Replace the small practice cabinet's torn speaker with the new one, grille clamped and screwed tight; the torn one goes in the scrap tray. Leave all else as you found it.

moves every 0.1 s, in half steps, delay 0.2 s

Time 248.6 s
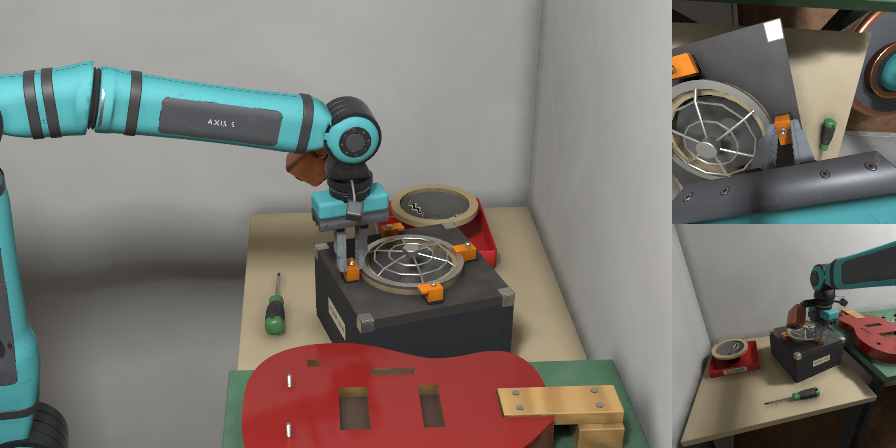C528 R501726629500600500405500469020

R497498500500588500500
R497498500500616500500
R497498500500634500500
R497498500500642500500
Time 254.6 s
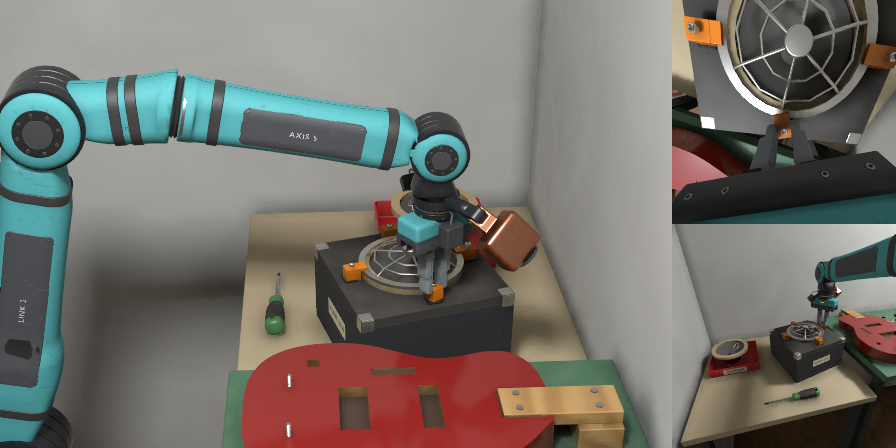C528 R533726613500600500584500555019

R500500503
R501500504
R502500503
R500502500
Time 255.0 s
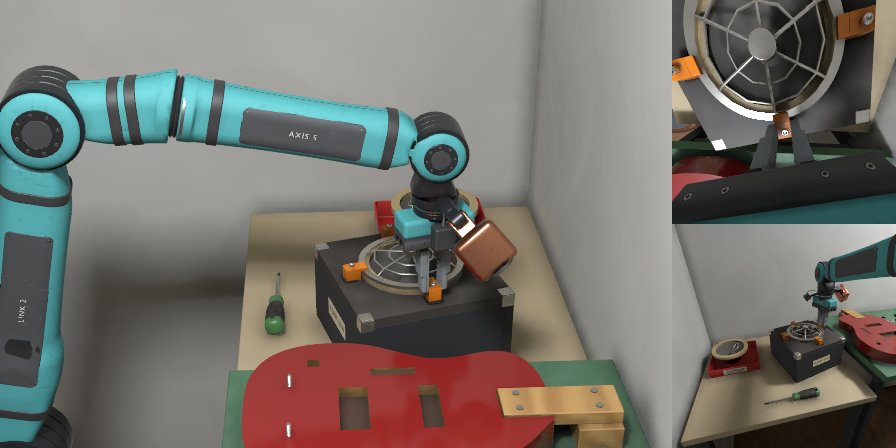C528 R533726614500600500595500531019

R497504500
hold
hold
R496500501500500500511
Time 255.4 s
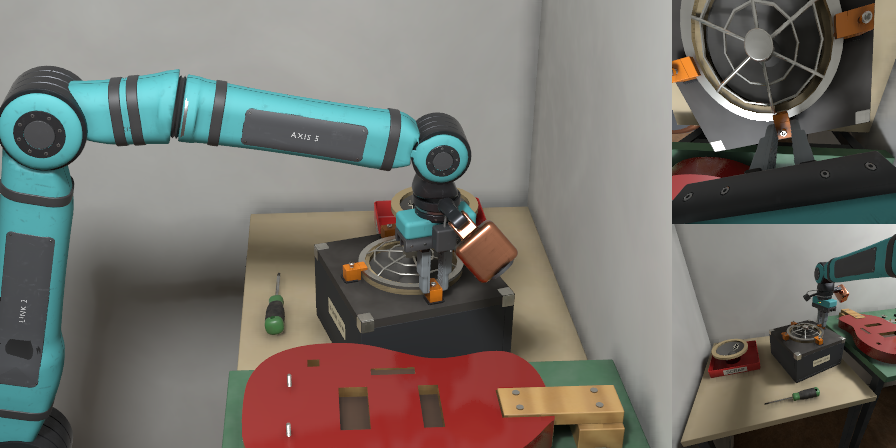C528 R533727614500600500595500531019

hold
hold
R497496500
hold
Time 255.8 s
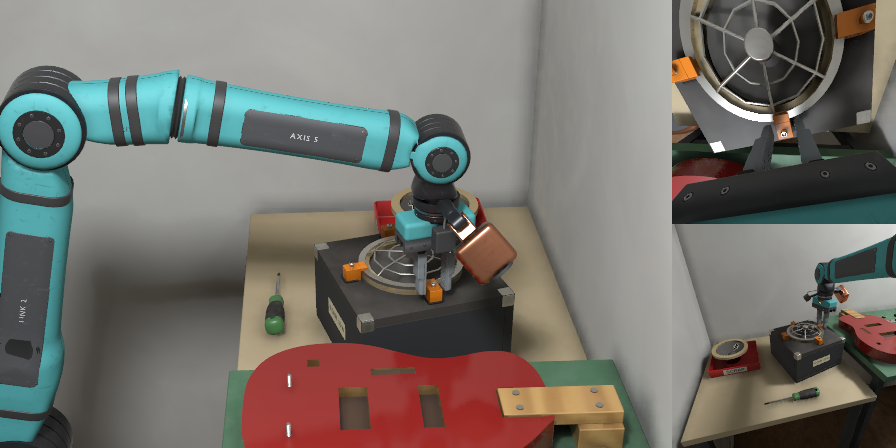C528 R533727614500600500595500531030

R497490500
R497482502500498500500
R492470513500486500500
R488460531500470500500
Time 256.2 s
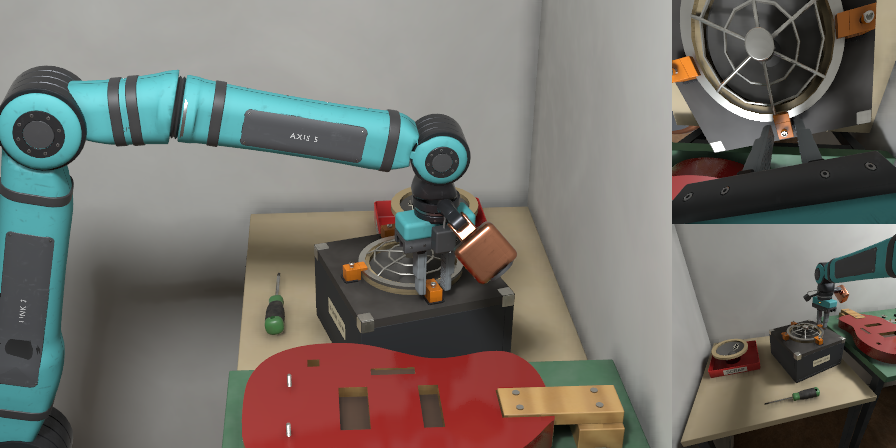C528 R533727614500600500595500531030

R477456561499440498500
R468456592499412498500
R459464621500384500500
R451474641500366500500
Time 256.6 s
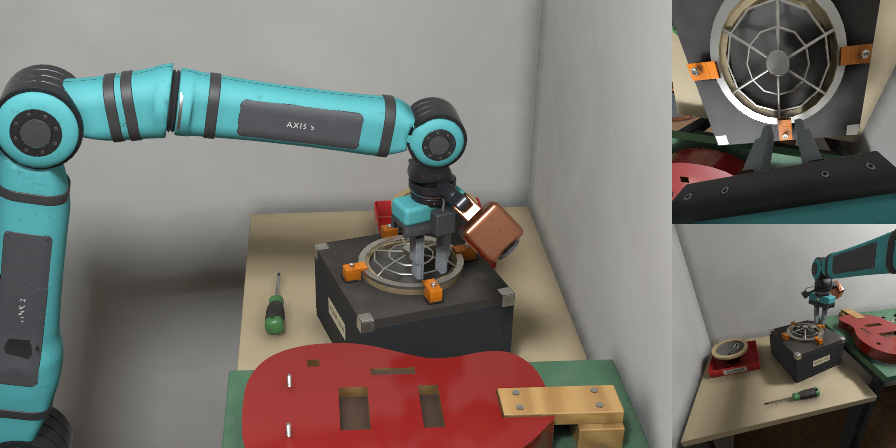C528 R531722619500600500587500549030

R448488651500356500500
R447500653502354499500
R453512640503366500500
R457524619503386500500
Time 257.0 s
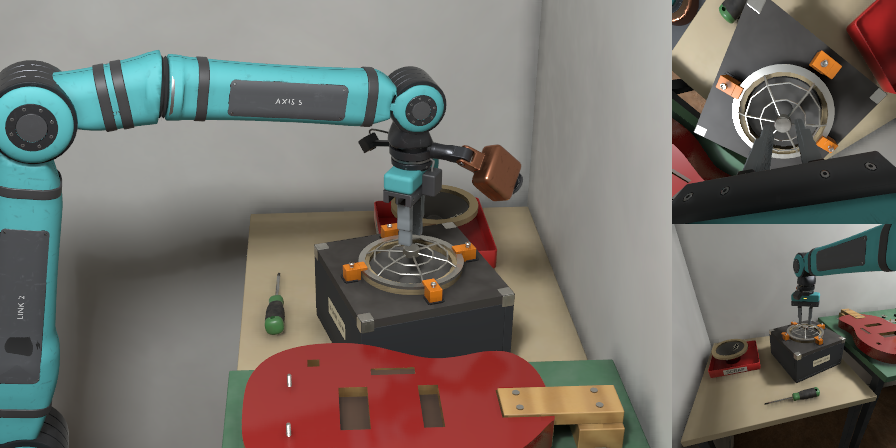C528 R524718641500600499535501594030

R469532587501420502500
R480536554501450502500
R488534528503474500500
R495526511
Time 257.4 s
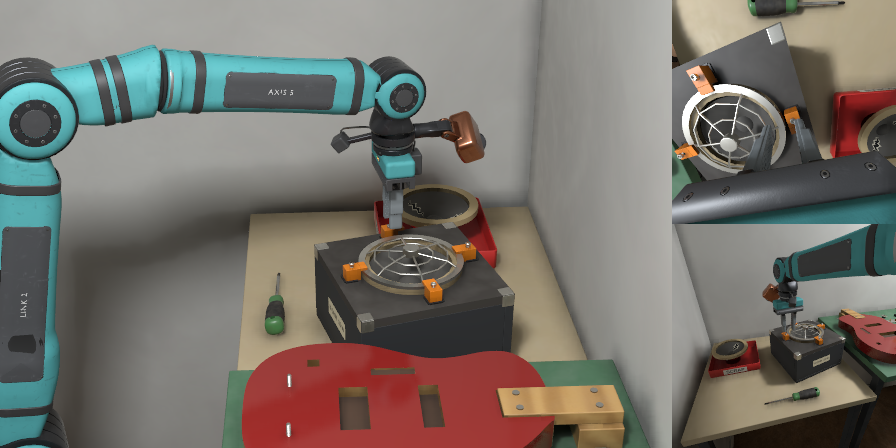C528 R518722658500600499476501597030

R497514502
R497506500
hold
hold
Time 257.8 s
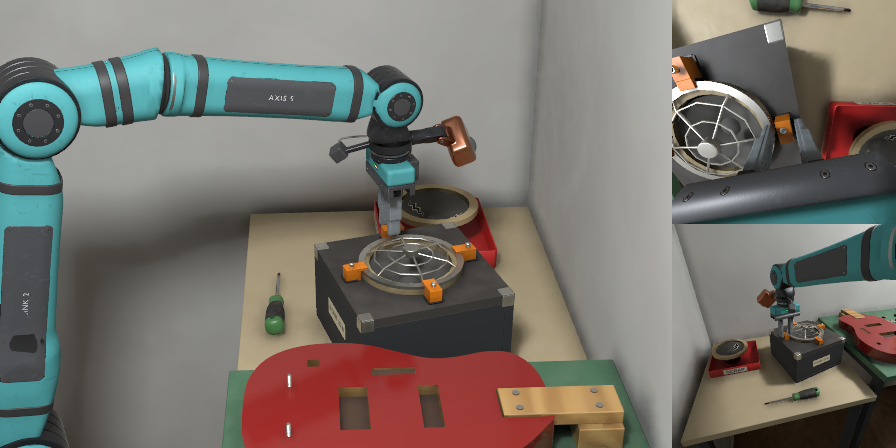C528 R518726661500600500469500595030

hold
R497498500500500500470
R497498500500504500500
R498498501500526500500
R498498501500552500500
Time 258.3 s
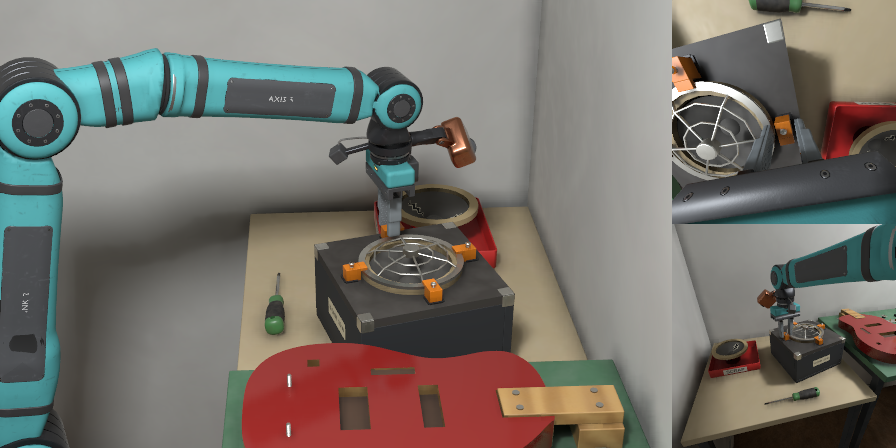C528 R518726661500600500469500595029

R498498501498590501500
R497498500498620501500
R497498500497640500500
R497498500499648498500
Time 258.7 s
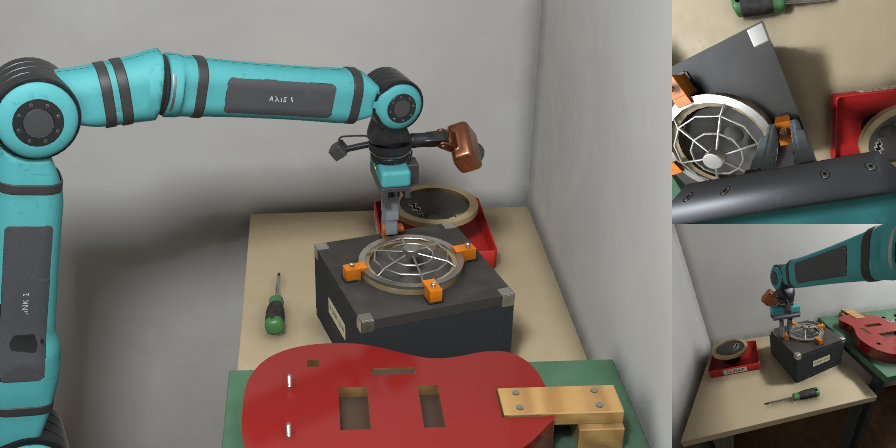C528 R518726661500600500491500600019

R499498498499650498500
R499498496500646500500
R502498496498618501500
R502498496498582501500
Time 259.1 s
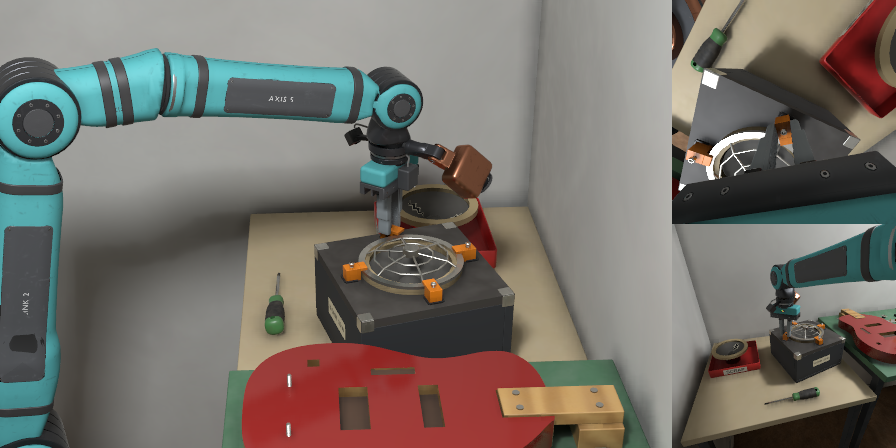C528 R517726661500600500563500578019

R500498497498546501500
R498500497
R495500496
hold
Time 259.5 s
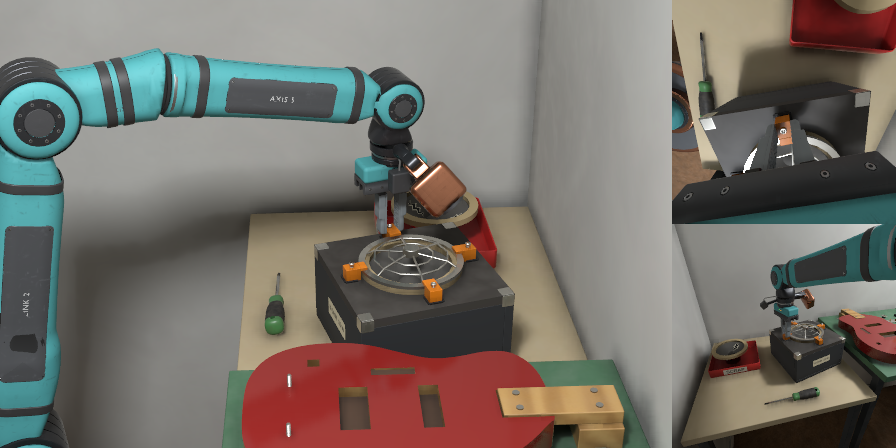C528 R518726660500600500594500534019

R496500498
R497502500
hold
hold
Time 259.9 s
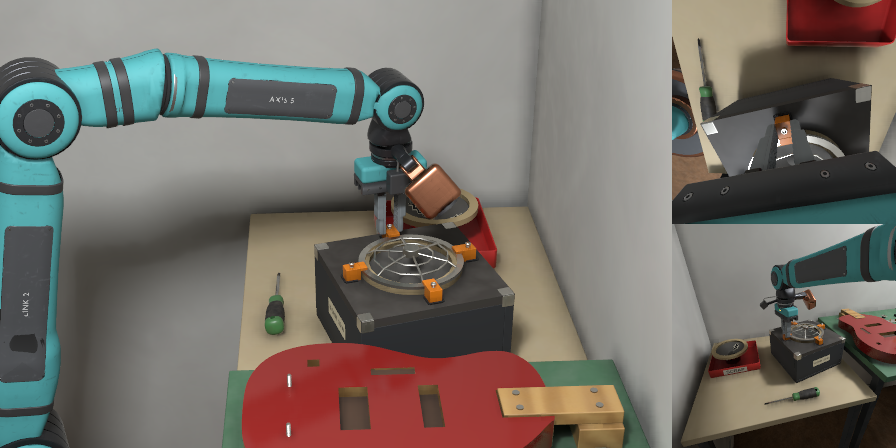C528 R518727660500600500595500531019

hold
hold
R497500500500500500525
hold
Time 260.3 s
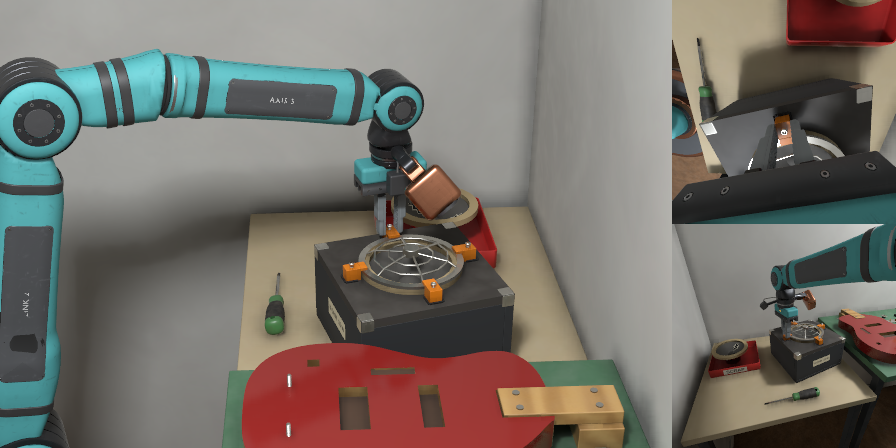C528 R518727660500600500595500531019

hold
hold
R498494501
R498488501
R494480499
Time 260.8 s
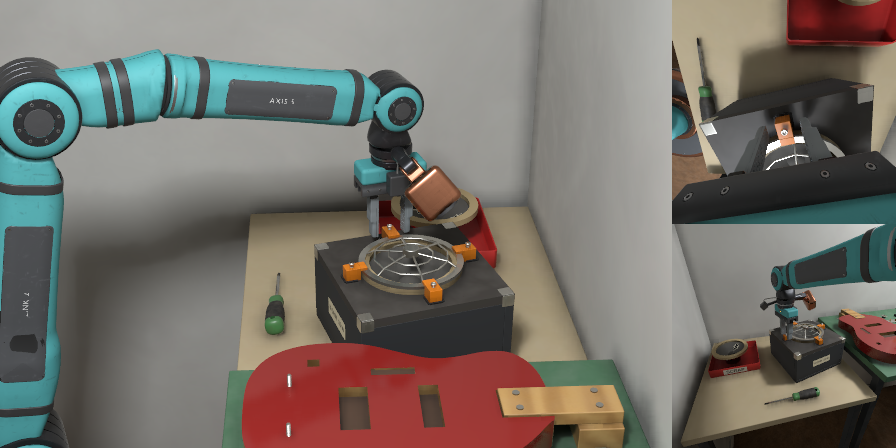C528 R518727660499600500595501531044

R481472494500502500500
R457468489500506500500
R424470480500512500500
R391478472500516500500
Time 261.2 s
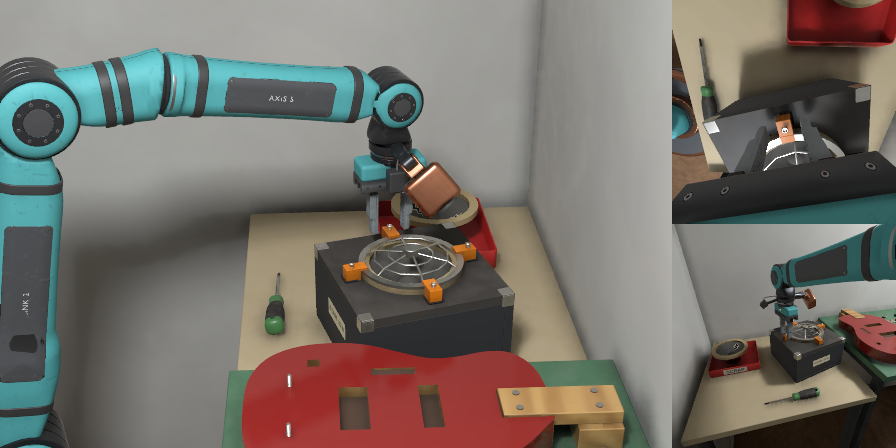C528 R517725660499600500595501531044

R365490466500522500500
R350506462500524500500
R347524462500526500500
R353542463500524500500
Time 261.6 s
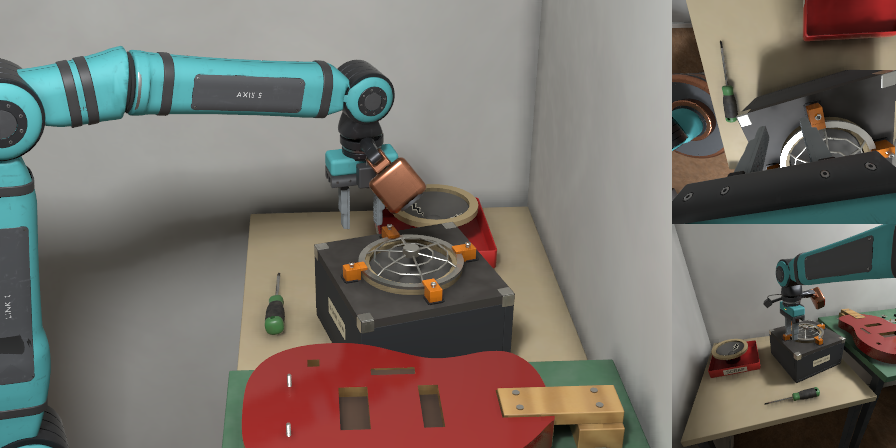C528 R503722656500600500597500523044

R368560467500524500500
R389564472500520500500
R415556477498516501500
R441540486498510501500
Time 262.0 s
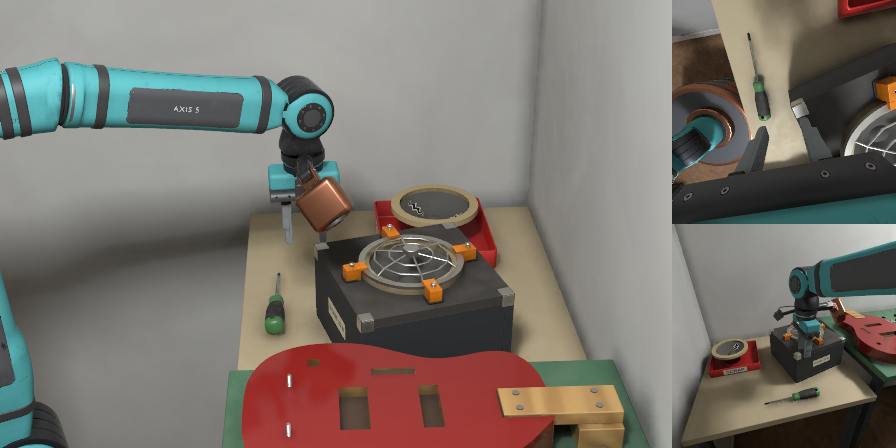C528 R480727651500600500600500510044

R467522492
hold
R493502497
hold
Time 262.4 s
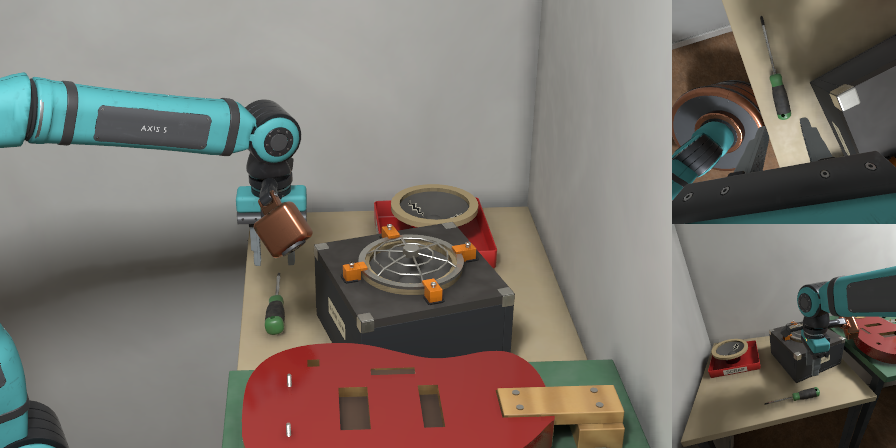C528 R469735648500600500600500502044

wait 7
R500498497
hold
hold
hold
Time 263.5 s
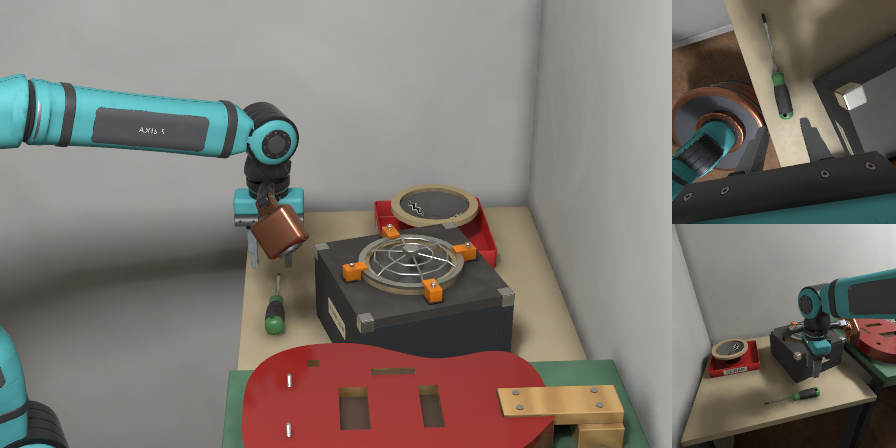C528 R469736648500600499600500502044

R499514498
R499534498
R499568498
R499594498
R499612498502500499500
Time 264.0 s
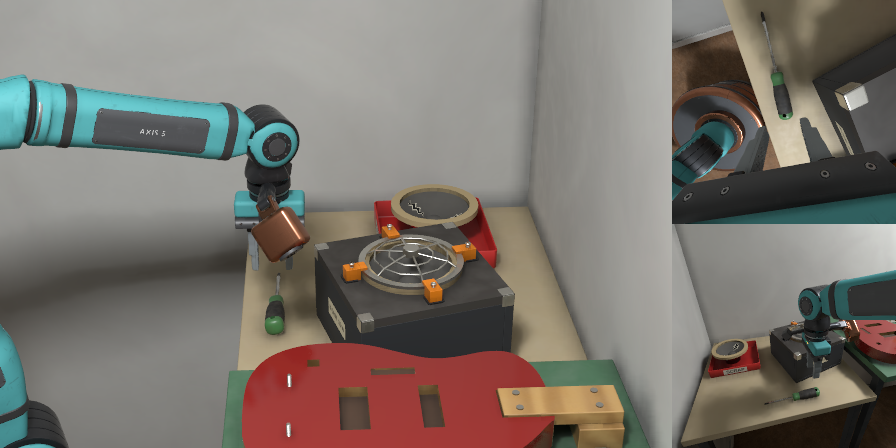C528 R469737648500600499600500502044

R498614497
R496600498
R496582498
R497558500
